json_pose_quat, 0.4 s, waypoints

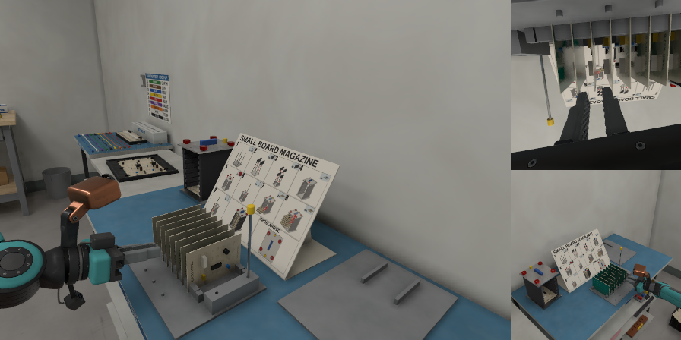R 523 -333 104, 97 -16 -20, 13 98 -14, 18. Base. Camera 267 -825 463, 72 61 -32, 66 -75 4
{"arm": {"position": [0.523, -0.333, 0.104], "rotation": [0.626, 0.007, 0.774, -0.097], "gripper": 0.018}, "base": [0.000, 0.000, 0.000]}

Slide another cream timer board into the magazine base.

{"arm": {"position": [0.525, -0.391, 0.101], "rotation": [0.642, 0.068, 0.762, -0.044]}}
